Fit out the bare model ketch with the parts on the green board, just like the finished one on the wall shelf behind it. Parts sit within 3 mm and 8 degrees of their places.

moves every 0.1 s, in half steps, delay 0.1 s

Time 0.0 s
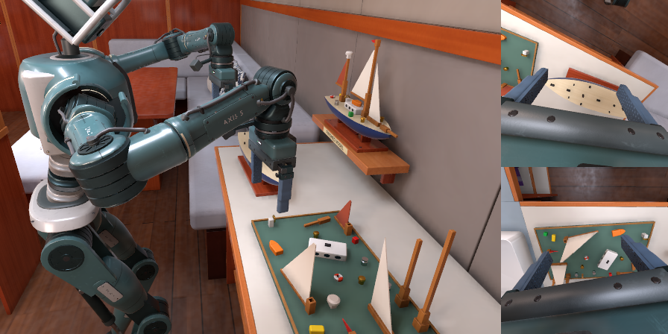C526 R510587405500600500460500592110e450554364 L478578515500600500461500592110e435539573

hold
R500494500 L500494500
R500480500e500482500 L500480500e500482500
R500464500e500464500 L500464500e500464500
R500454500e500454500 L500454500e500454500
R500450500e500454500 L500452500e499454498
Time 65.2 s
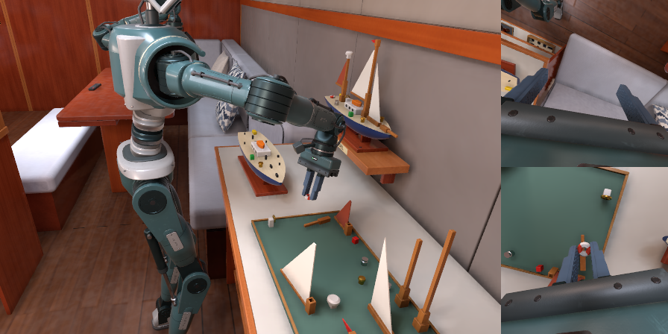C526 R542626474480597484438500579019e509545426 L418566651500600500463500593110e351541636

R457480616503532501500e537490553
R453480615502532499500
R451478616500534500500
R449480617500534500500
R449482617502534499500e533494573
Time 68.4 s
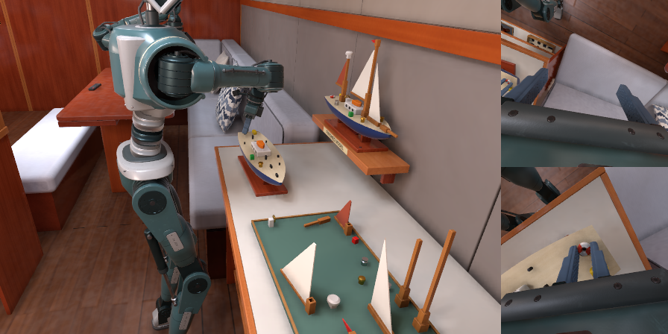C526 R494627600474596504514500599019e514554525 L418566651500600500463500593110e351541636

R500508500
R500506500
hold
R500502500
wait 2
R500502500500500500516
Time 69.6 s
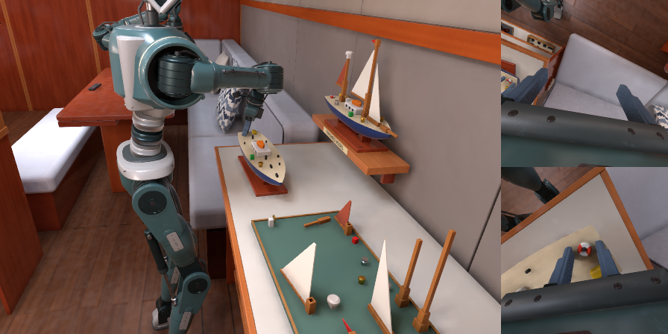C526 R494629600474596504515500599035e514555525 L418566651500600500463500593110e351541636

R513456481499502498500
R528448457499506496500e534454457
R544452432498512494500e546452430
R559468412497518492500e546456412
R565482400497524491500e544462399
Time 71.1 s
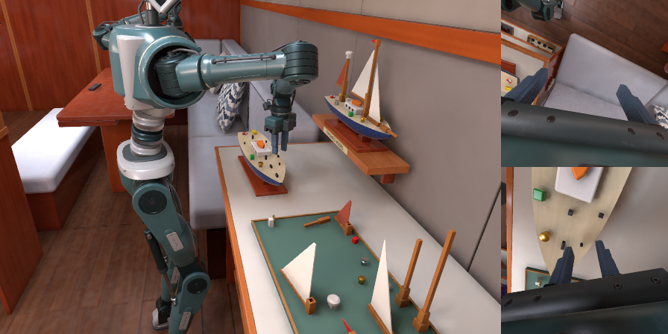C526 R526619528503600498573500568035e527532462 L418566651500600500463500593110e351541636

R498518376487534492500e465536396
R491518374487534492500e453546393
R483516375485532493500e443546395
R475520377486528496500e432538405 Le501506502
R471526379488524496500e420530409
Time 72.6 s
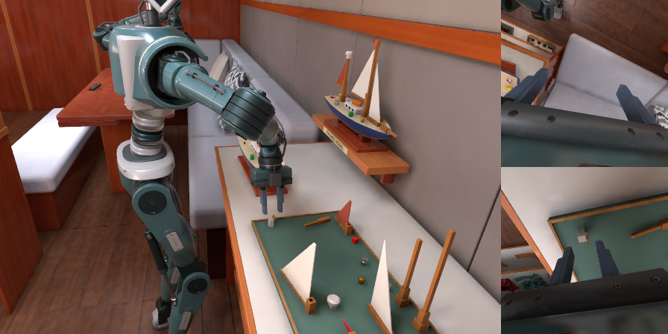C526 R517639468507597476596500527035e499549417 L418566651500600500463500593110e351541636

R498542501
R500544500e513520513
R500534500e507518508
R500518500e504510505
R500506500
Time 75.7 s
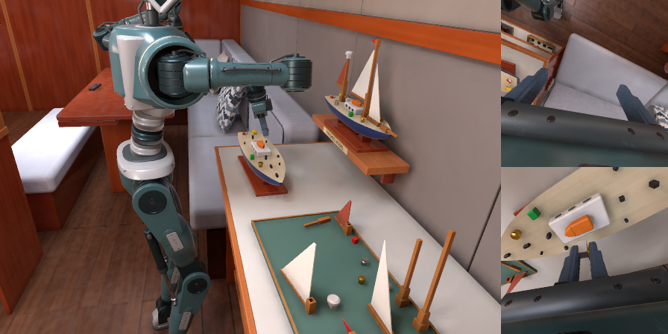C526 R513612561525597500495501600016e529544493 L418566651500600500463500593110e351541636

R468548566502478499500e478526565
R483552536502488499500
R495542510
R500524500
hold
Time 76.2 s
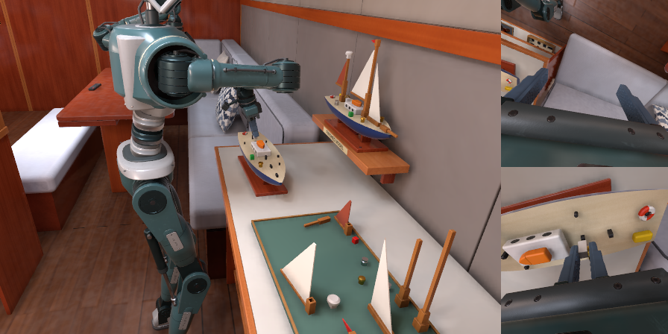C526 R505623576525597506475500597016e524551508 L418566651500600500463500593110e351541636

hold
hold
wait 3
R502498499
hold
hold
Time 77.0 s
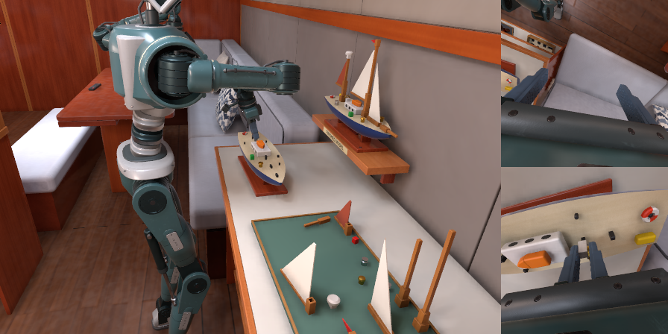C526 R506623576525597506476500597016e525551508 L418566651500600500463500593110e351541636

hold
R500502500
R501506502
R501508502
R501508502
R500508500
R500508500
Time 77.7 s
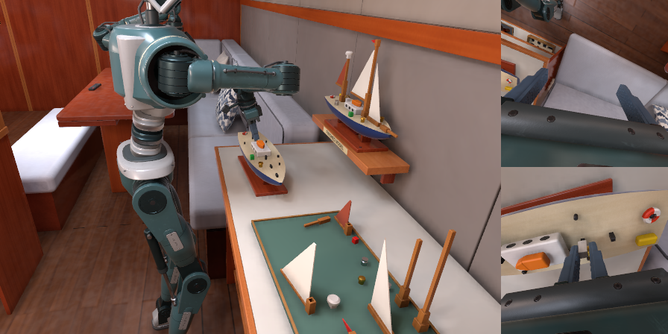C526 R506625577525597506476500597016e524552508 L418566651500600500463500593110e351541636

R500508500
R500508500
R500506500
R500504500
hold
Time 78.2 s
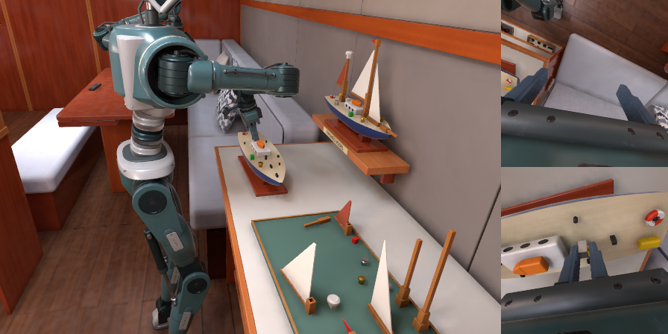C526 R506627577525597506476500597016e524553508 L418566651500600500463500593110e351541636

hold
hold
R500500500500500500515
hold
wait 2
R500498500
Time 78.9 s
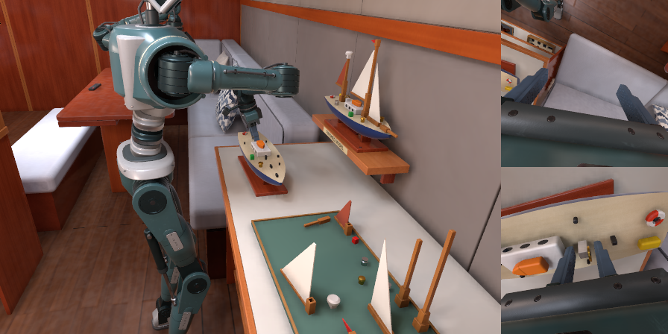C526 R506627577525597506476500597031e524553508 L418566651500600500463500593110e351541636

R500482500
R501460497500502500500
R507438485501506502500e511458482
R517426464499510503500e517452463
R534442431499520503500e524466433
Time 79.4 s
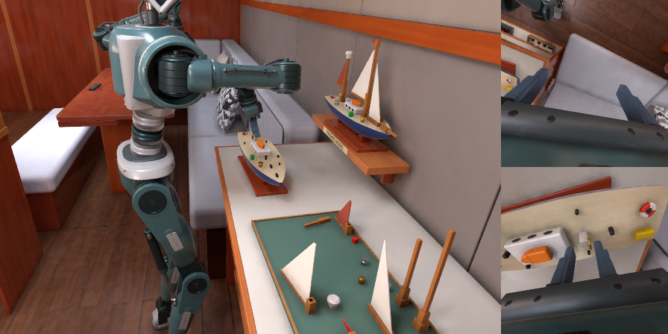C526 R506619575525597506478500597031e525548506 L418566651500600500463500593110e351541636

R547472404499528504500e524482403
R555498388499536504500e520496390
R554514386500540506500e511506389
R552520387500544506500e501510390
R551522388500548506500e492508391
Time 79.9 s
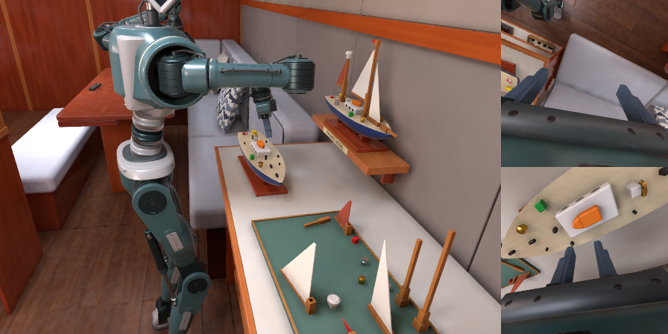C526 R519612550521598499505500600031e530544480 L418566651500600500463500593110e351541636

R548524386500550506500
R546524387501552508500
R547524389503554508500
R549526388504556507500
R547526389504556505500e455504412
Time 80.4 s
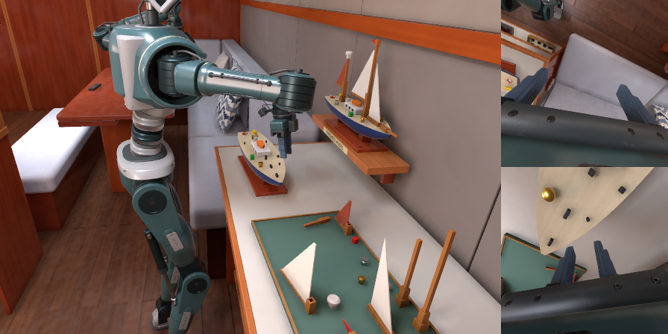C526 R533619516511599493556500583031e522548444 L418566651500600500463500593110e351541636

R547524389504554505500e451500417
R547524391506554504500e450500428
R549526388506556504500
R550524392505552502500
R552524392505550502500
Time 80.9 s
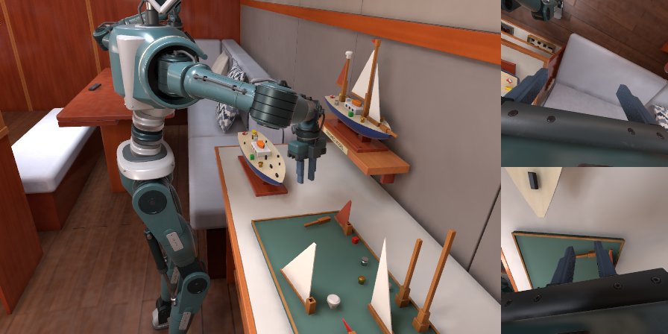C526 R545625489503600494588500548031e510548428 L418566651500600500463500593110e351541636

R553524389505546502500
R554522391506544500500
R554522393506540500500
R559522393504534499500
R561522395502528499500e506502506
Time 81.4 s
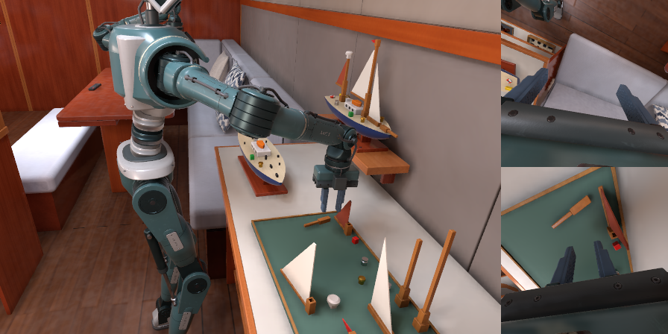C526 R561632456499600500600501503031e501550419 L418566651500600500463500593110e351541636

R560526397502522499500e516504516
R554530410501512497500
R541534429
R528532452
R514530474
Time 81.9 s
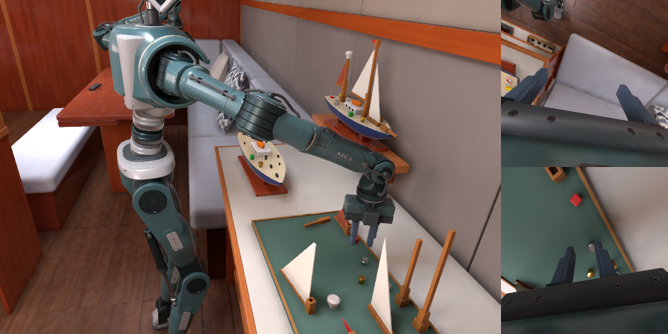C526 R574640433500600502599500489031e506553424 L418566651500600500463500593110e351541636

R506518492
hold
R500500500
hold
R500502500
R498516501
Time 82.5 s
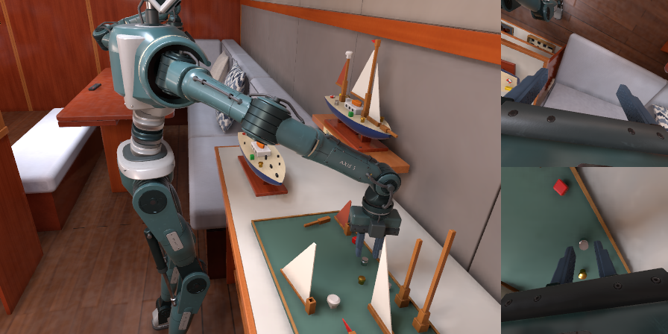C526 R576644429500600501599500489031e508555426 L418566651500600500463500593110e351541636

R498532501
R500532500
R500526500
hold
R500504500
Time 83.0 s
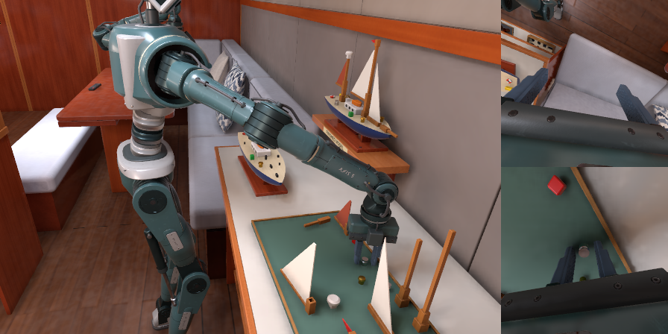C526 R575651429500600501599500489031e509559429 L418566651500600500463500593110e351541636

R500500500
hold
R500500500500500500469
hold
hold
hold
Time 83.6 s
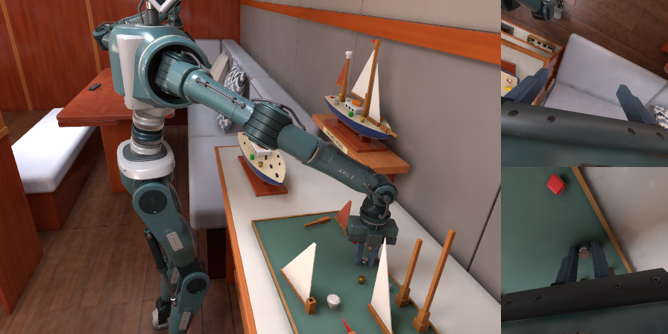C526 R575651429500600501599500489015e509559429 L418566651500600500463500593110e351541636

hold
hold
R500496500
R500480500
R497462503
R483448525
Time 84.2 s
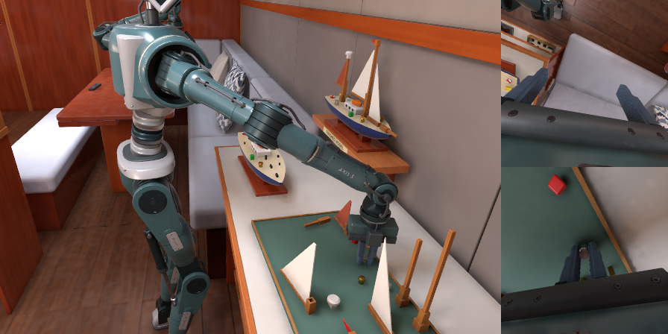C526 R575648430501600501599500489014e508557427 L418566651500600500463500593110e351541636

R467444551
R448454577
R435470596
R432482605501496502500e484486484
R433488607501492502500e496488495
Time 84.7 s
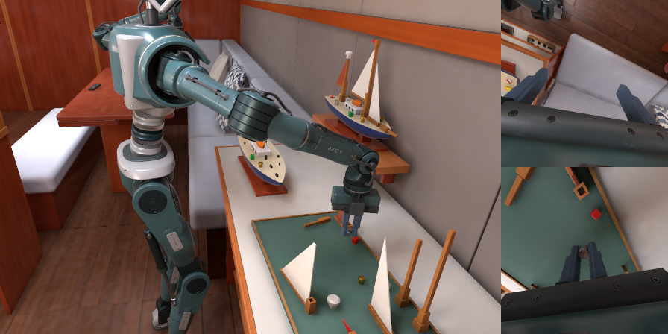C526 R565637445501600501599499489014e501550419 L418566651500600500463500593110e351541636

R433486607501480502500e506496504
R434484609501468502500e515498512
R437482608501460502500
R441478611501454502500
R443472612501448502500
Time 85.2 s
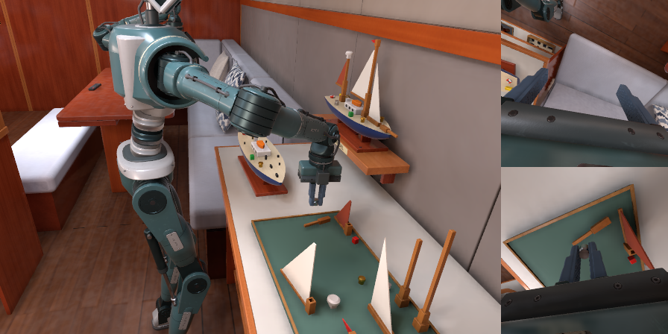C526 R547632475500600501599500512014e503549421 L418566651500600500463500593110e351541636

R445470612500442500500
R448468608500440500500e550492555
R447466611503438501500 Le497496497
R446468609501436502500
R444470610501436502500
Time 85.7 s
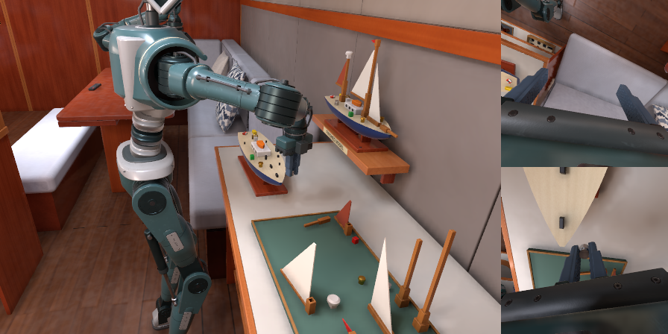C526 R532624505500600501579500562014e516548434 L418566651500600500463500593110e351541636

R445472612500436500500
R444476610500438500500
R441478611501438502500
R441480607501442502500e524492614
R439484607502446499500e515492618
